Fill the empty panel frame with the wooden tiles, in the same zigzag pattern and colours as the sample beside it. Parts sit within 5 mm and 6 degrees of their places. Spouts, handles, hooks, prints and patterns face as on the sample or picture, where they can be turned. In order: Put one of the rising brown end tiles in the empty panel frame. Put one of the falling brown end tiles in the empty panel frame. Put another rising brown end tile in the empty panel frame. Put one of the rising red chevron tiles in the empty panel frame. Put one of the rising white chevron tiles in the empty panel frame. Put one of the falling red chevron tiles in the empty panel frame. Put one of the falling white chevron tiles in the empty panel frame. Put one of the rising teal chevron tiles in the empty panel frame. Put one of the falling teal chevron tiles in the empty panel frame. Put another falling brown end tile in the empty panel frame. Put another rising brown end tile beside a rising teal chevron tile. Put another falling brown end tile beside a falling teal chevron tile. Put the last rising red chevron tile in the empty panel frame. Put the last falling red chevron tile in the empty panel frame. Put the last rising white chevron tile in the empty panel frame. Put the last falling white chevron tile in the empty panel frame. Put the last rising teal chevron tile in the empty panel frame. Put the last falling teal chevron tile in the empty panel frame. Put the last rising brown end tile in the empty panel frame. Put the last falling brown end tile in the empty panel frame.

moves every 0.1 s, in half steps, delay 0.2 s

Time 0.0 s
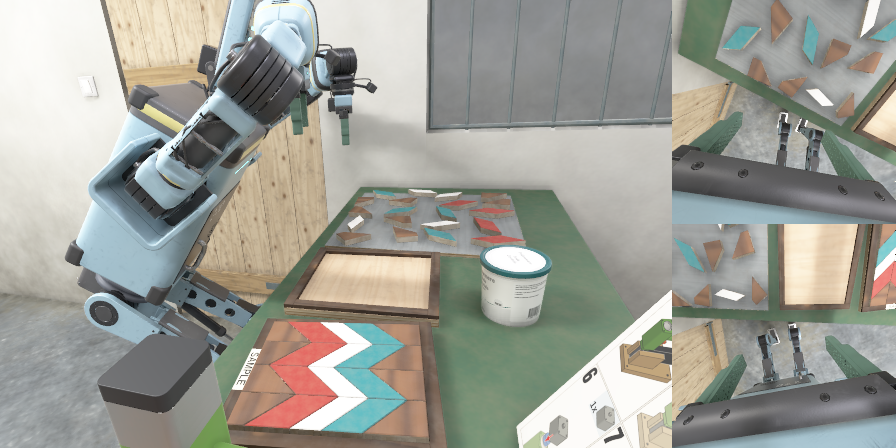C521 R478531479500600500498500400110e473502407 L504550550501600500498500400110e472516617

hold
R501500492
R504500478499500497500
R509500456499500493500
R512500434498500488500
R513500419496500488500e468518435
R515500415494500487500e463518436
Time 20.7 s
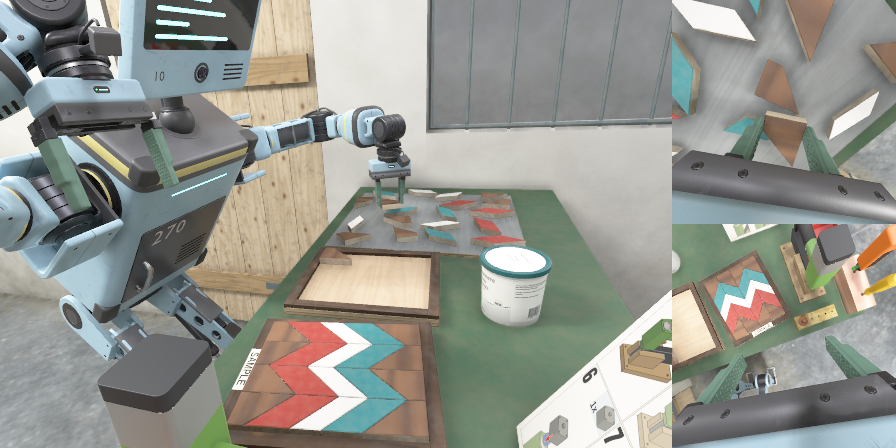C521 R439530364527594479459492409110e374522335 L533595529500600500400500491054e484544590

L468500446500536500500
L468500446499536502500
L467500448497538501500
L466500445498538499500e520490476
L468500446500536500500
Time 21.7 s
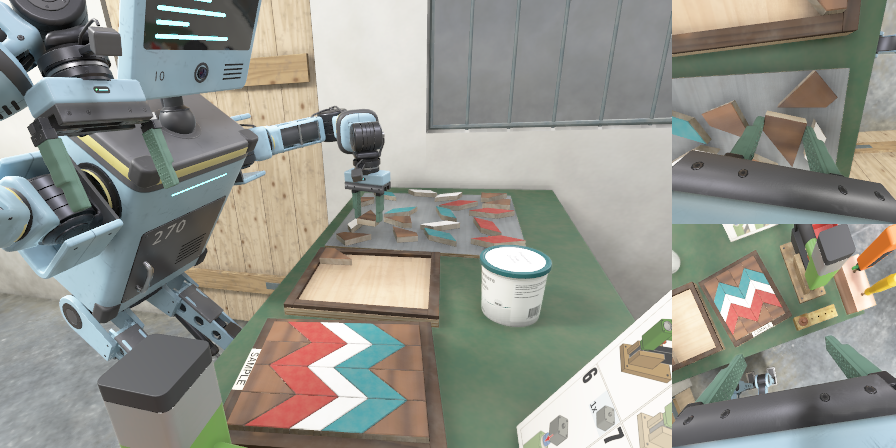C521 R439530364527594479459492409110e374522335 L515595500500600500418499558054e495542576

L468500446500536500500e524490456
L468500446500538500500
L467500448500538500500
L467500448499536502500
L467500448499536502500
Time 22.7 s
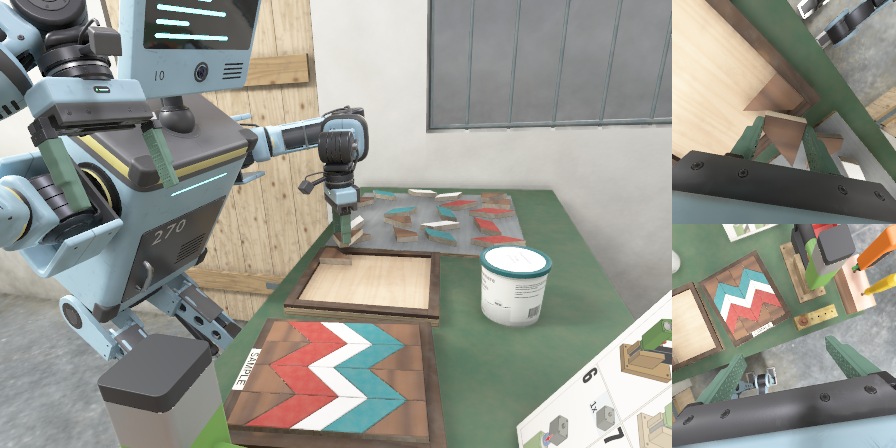C521 R439530364527594479459492409110e373522335 L497595472500600500474500597054e507540550

L467500448497536501500
L470502451498536499500
L474506457500536500500
L480508468500532500500e501502460
L489508480498524499500e500498478
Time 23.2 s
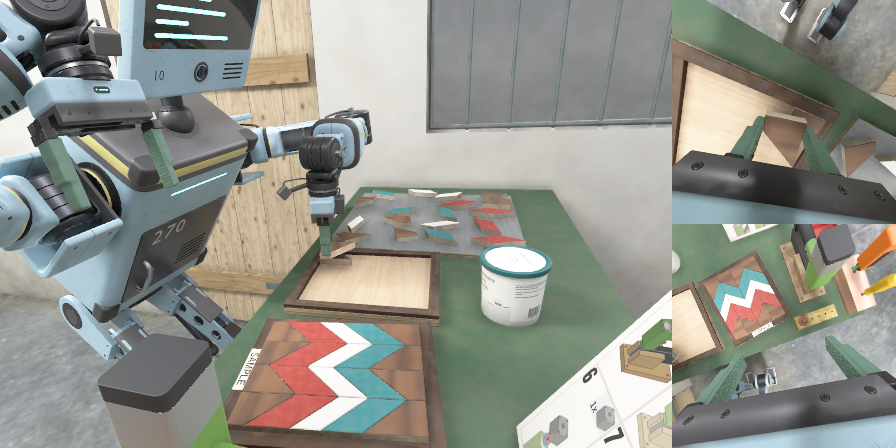C521 R439530364527594479459492409110e373521335 L488595458500600500509500600054e510540534

L493506491498512499500
L497504497500504500500
hold
hold
hold
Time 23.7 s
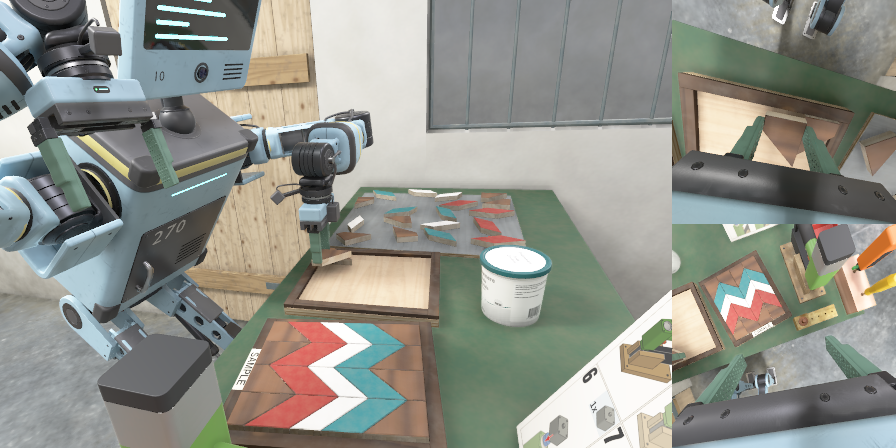C521 R439530364527594479459492409110e374522335 L486597454500600500524500597054e510540528

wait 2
L500502500
L501506498
L501510498
L501512498
L500510500
L499510502
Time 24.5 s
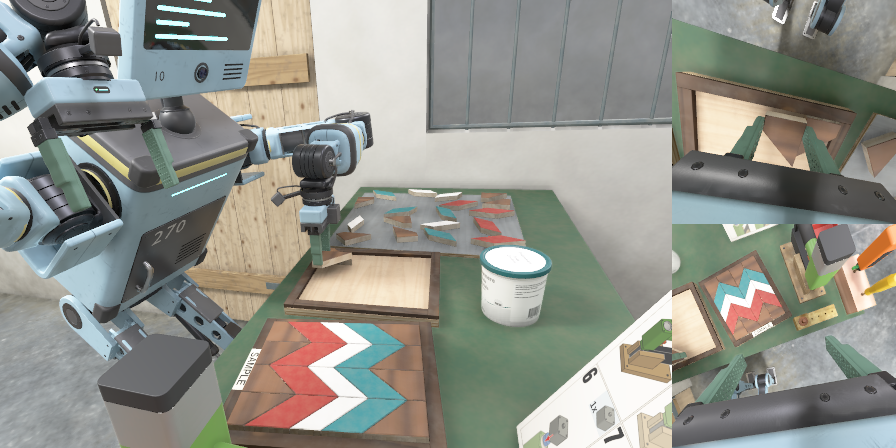C521 R439530364527594479459492409110e373522335 L486598454500600500524500597054e510541527

L500510504
L499508504
L497506501
L498504499
hold
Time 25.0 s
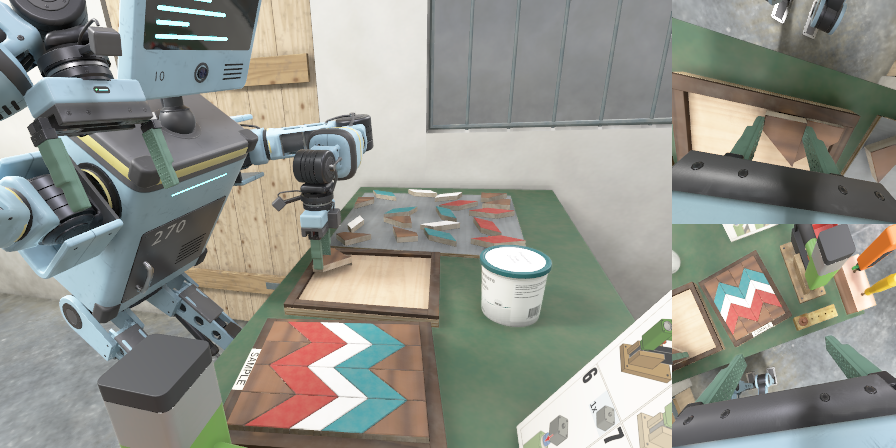C521 R439530364527594479459492409110e373522335 L486601454500600500524500597054e510543528

hold
L500502500
L500500500500500500506
hold
hold
hold
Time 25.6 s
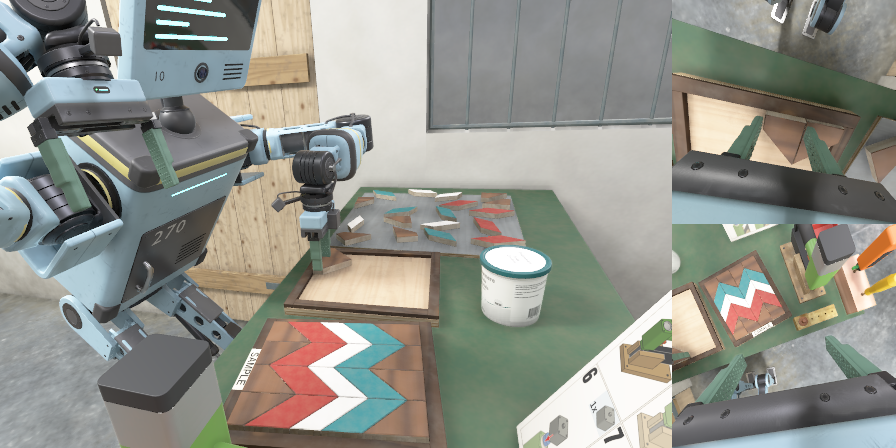C521 R439530364527594479459492409110e373522335 L486601454500600500524500597060e510543528

hold
L501492503
L502484505500496500506
L506480517500486500500
L509480532500478500500
L518484552500472500500
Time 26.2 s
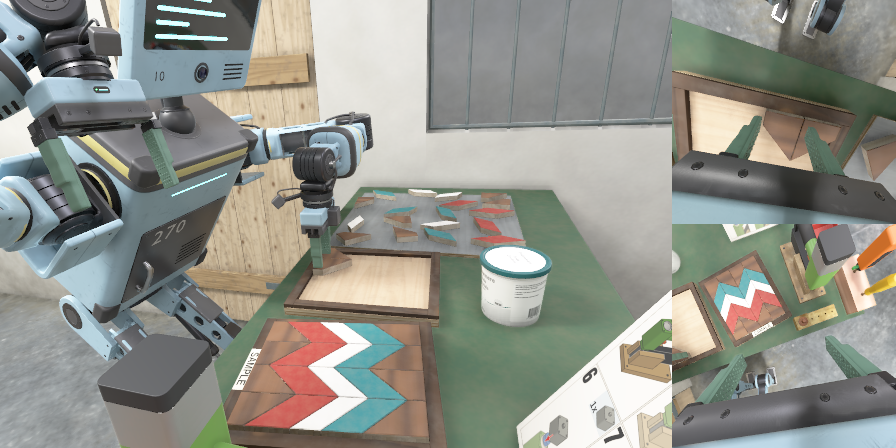C521 R439530364527594479459492409110e373522335 L486599455500600500522500598066e510542528

L524490570500468500500e492492579
L528496580500468500500e486494589
L529498585500468500500e480502593
L530498587502468501500e474502597
L529502585502468501500
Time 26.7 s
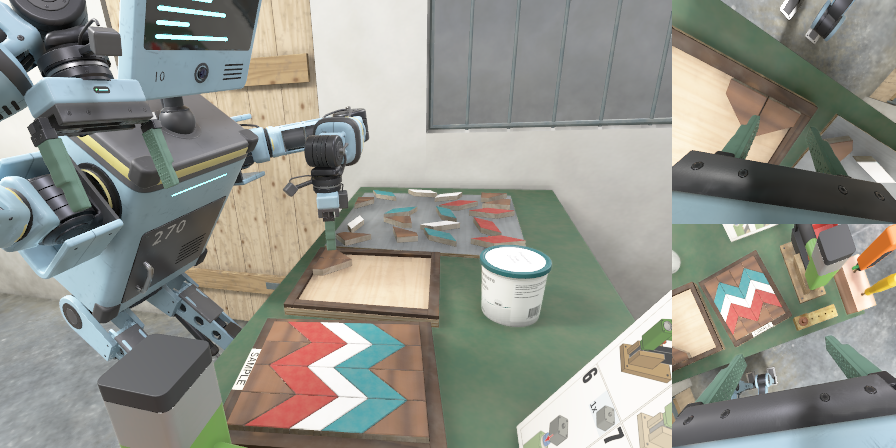C521 R439530364527594480459492409110e374522335 L491596470500600500497500600066e508540545

L527508578500468500500
L522516569502470501500
L518518552502474501500
L513520533500480500500
L505516515500488500500
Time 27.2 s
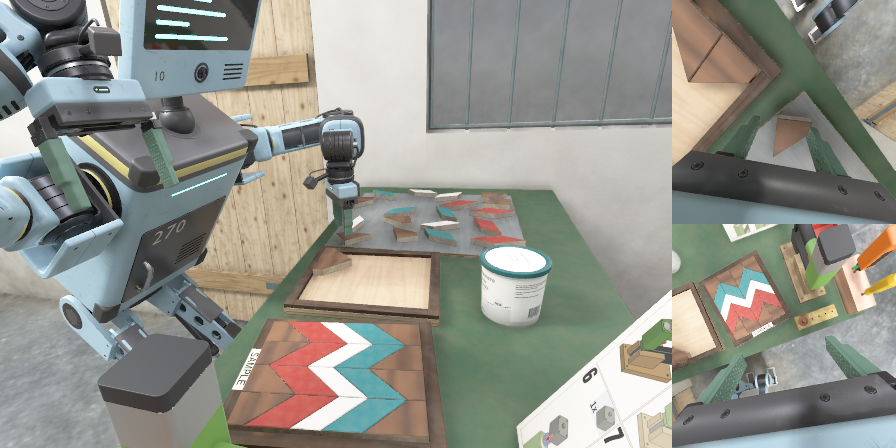C521 R439530364527594479459492409110e373522335 L499598493500600500466500594066e500542569

L502510505
hold
hold
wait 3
L497508501
L495514502
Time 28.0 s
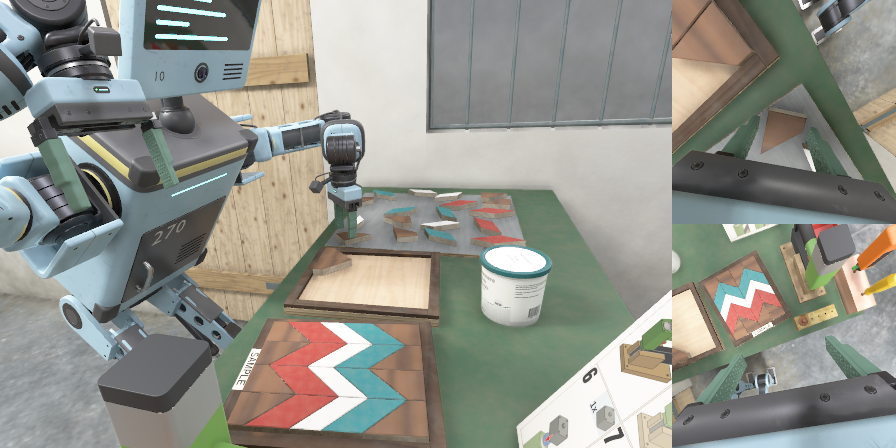C521 R439530364527594479459492409110e373522335 L500601496500600500459500591066e497544573

L495516502
L497514501
hold
L500504500
L500500500500500500485
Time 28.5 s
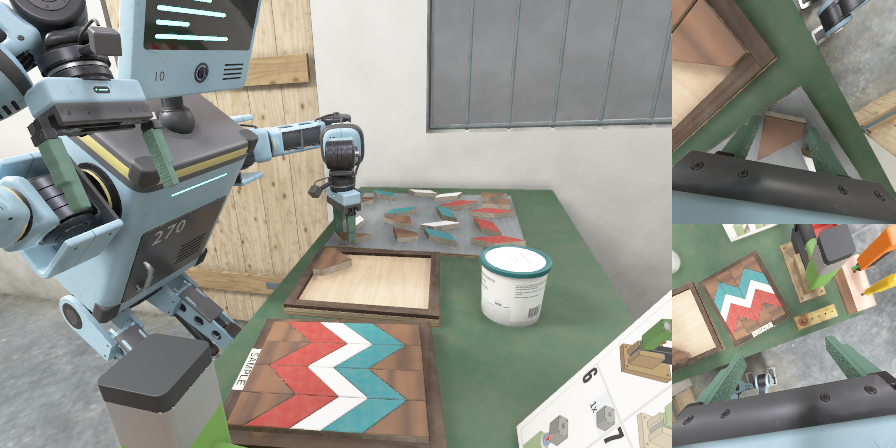C521 R439530364527594479459492409110e373522335 L499604496500600500459500591066e497546574

L500500500
hold
hold
L500498500
L500490500
L500480500
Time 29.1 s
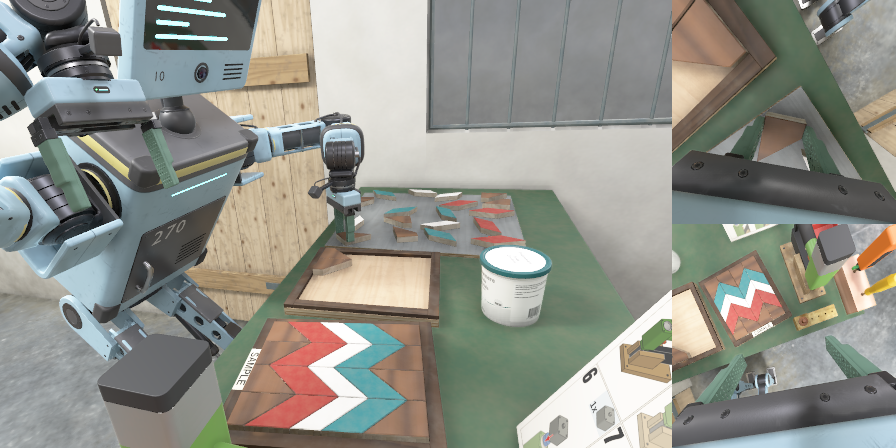C521 R439530364527594479459492409110e373522335 L499604496500600500459500591053e497546574

L500470496500504500500e501480496
L497464490500508500500
L493468474500514500500
L487478456500522500500
L481486434500526500500
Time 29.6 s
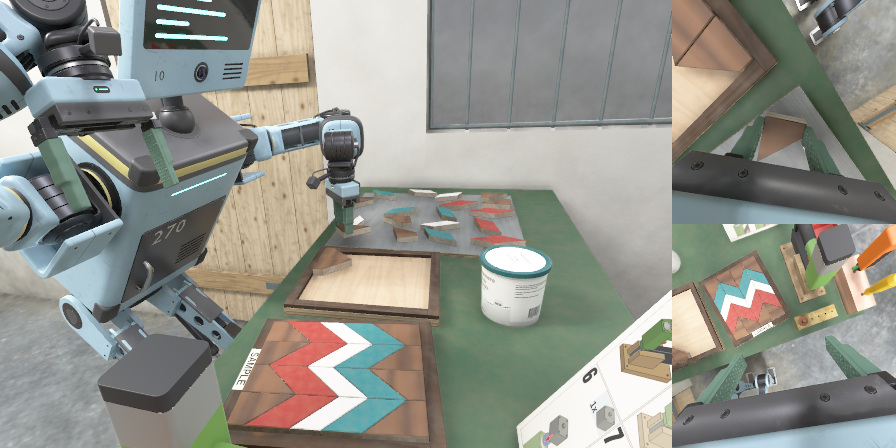C521 R439530364527594479459492409110e373522335 L499597495500600500463500593053e498543573

L476494419500526500500
L474498410500526500500e536490400
L474500410500524500500e529488402
L473498412498524499500e521490405
L473500412498526499500
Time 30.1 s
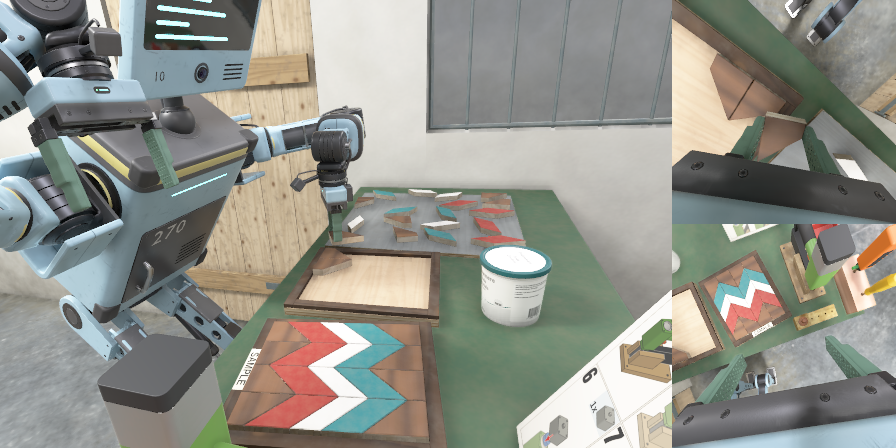C521 R439530364527594479459492409110e374522335 L493595475500600501485499599053e506540554

L473500412500526500500
L474500410500526500500
L475504417497526501500
L479508429497524501500e494500429
L484508448498520499500e493500443
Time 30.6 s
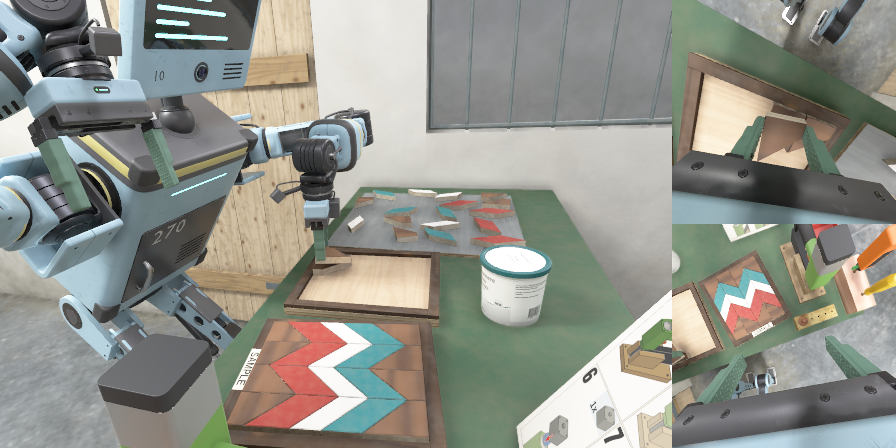C521 R439530364527594479459492409110e373522335 L486595451500600501509499600053e510539527

L489506468498516499500e496502468
L495508485500510500500
L500504496
hold
L500500500
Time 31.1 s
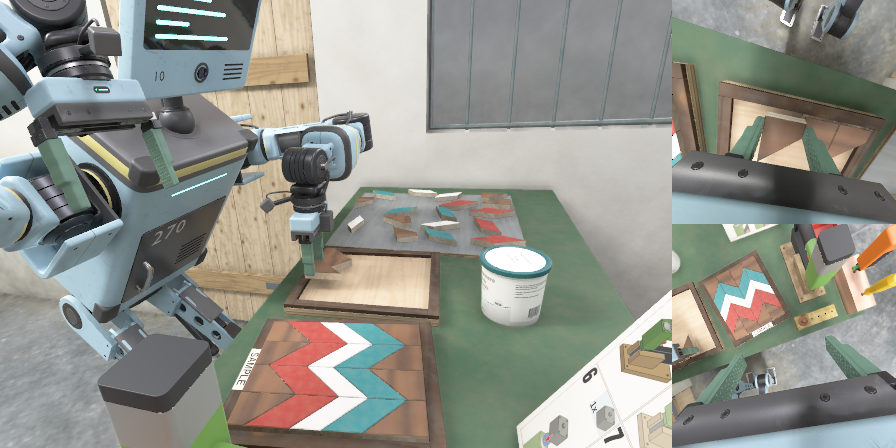C521 R439530364527594479459492409110e374522335 L482597441500600500524500597053e508540514

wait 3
L500502500499500502500
L500504500500500504500
L500506500500500504500
L500508500
L500510500
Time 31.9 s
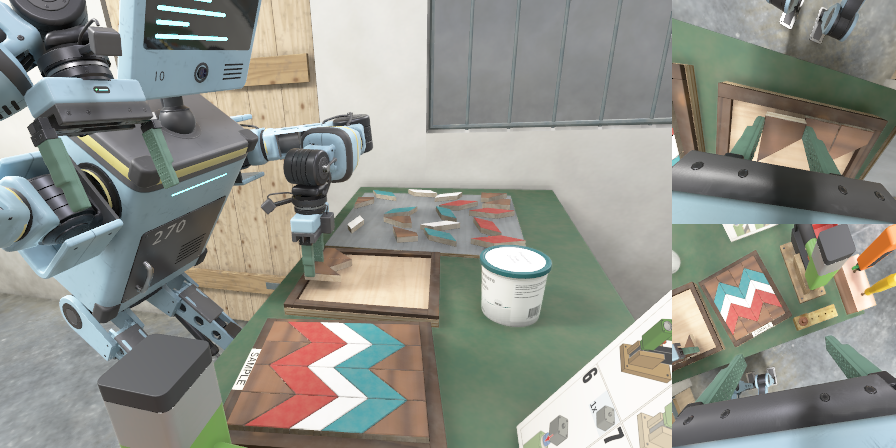C521 R439530364527594479459492409110e373522335 L482598441498600500524500597053e508541514

L499510502
L499510504
L499510502
L499510502
hold
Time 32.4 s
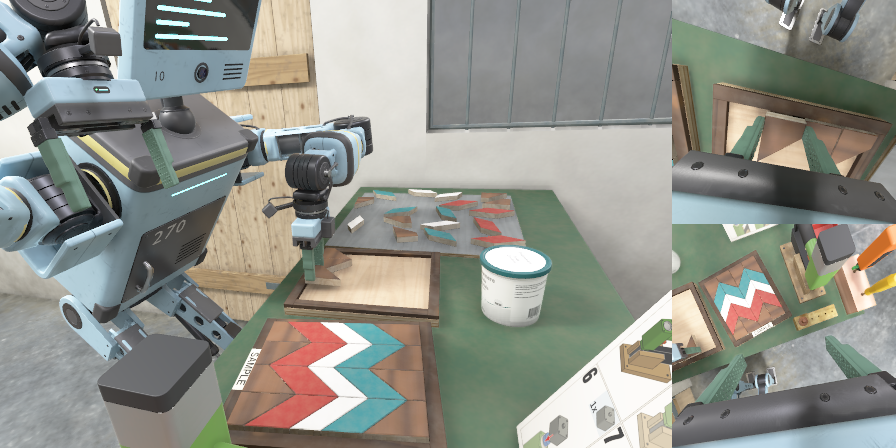C521 R439530364527594479459492409110e373522335 L482600441498600500524500597053e508542514

L500502500
hold
hold
L500500500500500500506
hold
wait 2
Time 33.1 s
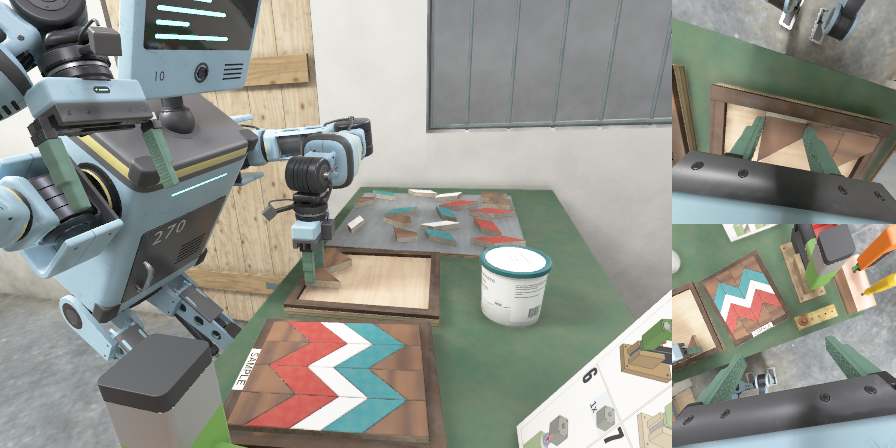C521 R439530364527594479459492409110e373522335 L482601441498600500524500597059e509543514

L500496500
L502486501500498500500
L506474502500492500492
L513468510502480501500
L522470520502472501500
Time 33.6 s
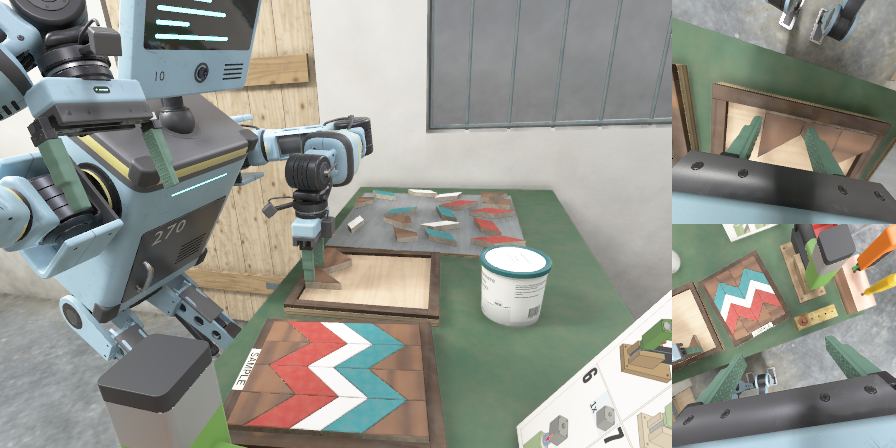C521 R439530364527594479459492409110e373522335 L482599441498600500523500597057e509543514

L535480531501466498500
L546488542501464498500e504488553
L552494547502462501500e503492557
L554498548502462501500e501494556
L554502548501462498500
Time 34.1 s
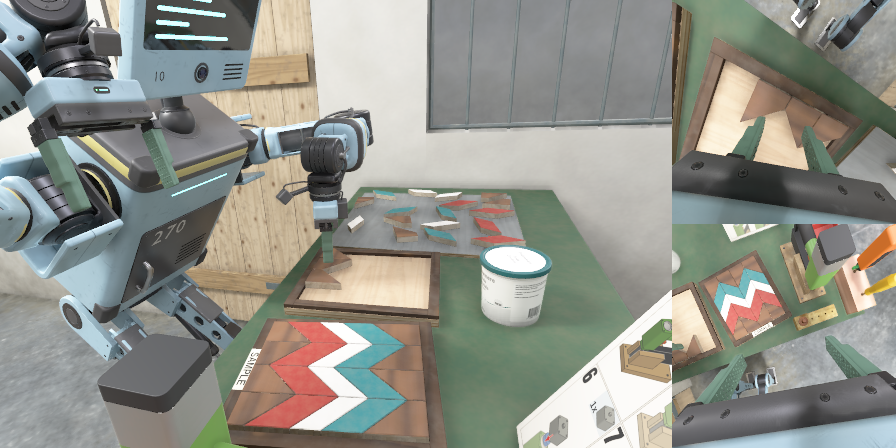C521 R439530364527594480459492409110e373522335 L491593449498600500494500600051e509539523

L554502548501462498500
L556500548503462499500
L556500548503462499500
L556500548501462498500
L554500548500462500500
